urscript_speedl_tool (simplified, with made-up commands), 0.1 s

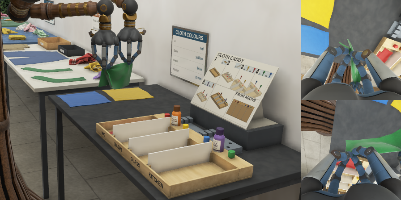R -211 422 1977, 0 100 0, 100 0 3, 0, tips 0 -5 176, 20 0 179, 1 13 179, -21 0 179. L -98 424 2130, 1 100 0, 100 -1 3, 0, tips 0 8 177, 21 0 180, 0 -12 178, -21 0 179. Base. Camera 1521, 1 29 96, 100 -3 0

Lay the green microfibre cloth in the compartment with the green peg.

right: speedl(in_tool([0.000, 0.000, 0.000, 0.00, 0.00, 0.00]), a=5)
right: rq_move(254)
right: set_thumb([0.000, 0.000, 0.000])
right: set_index([0.000, 0.000, 0.000])
right: set_middle([0.000, 0.000, 0.000])
right: set_ring([0.000, 0.000, 0.000])
left: speedl(in_tool([0.000, 0.000, 0.000, 0.00, 0.00, 0.00]), a=5)
left: rq_move(255)
left: set_thumb([0.000, 0.000, 0.000])
left: set_index([0.000, 0.000, 0.000])
left: set_middle([0.000, 0.000, 0.000])
left: set_ring([0.000, 0.000, 0.000])
set_base([0.055, -0.249, -0.28])
